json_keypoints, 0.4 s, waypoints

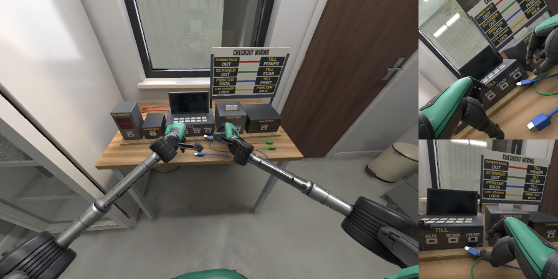R 646 -102 871, 59 44 -68, 80 -40 44, 12, tips 15 27 124, 15 66 126, 6 44 74, -10 40 66, -22 39 59. L 628 51 874, 49 -8 -87, -86 13 -50, 72, tips 15 12 123, 15 -106 124, 6 -44 75, -10 -40 67, -22 -39 60. Base. Head -6 34. Camera 147 -9 1293, 74 -8 -67, -10 -99 1
{"right": {"points": [575.6, -154.5, 952.9, 633.1, -95.8, 863.9, 659.1, -108.7, 878.1], "thumb": [14.6, 27.5, 124.3], "index": [15.2, 66.0, 125.8], "middle": [6.3, 43.6, 74.2], "ring": [-9.7, 40.4, 65.7], "little": [-21.7, 38.8, 59.4]}, "left": {"points": [568.6, 59.6, 978.2, 588.4, 56.3, 851.3, 667.3, 44.7, 897.3], "thumb": [15.1, 12.3, 123.0], "index": [15.4, -105.5, 123.8], "middle": [6.0, -43.9, 74.8], "ring": [-10.2, -40.3, 66.6], "little": [-21.7, -39.1, 60.1]}, "base": [0.0, 0.0, 0.000], "head": [-0.100, 0.601]}

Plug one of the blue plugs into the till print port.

{"right": {"points": [582.2, -139.0, 918.7, 643.5, -68.8, 841.5, 668.1, -84.1, 853.5], "thumb": [15.6, 28.5, 124.3], "index": [15.0, 65.7, 125.8], "middle": [6.2, 43.6, 74.3], "ring": [-9.7, 40.6, 65.7], "little": [-21.6, 38.8, 59.4]}, "left": {"points": [568.7, 59.7, 978.2, 588.7, 56.4, 851.4, 667.2, 44.9, 897.1], "thumb": [15.0, 11.9, 123.1], "index": [15.7, -105.6, 124.2], "middle": [5.9, -43.0, 75.2], "ring": [-10.2, -40.5, 66.5], "little": [-21.4, -39.1, 60.1]}, "base": [0.1, 0.0, 0.000]}
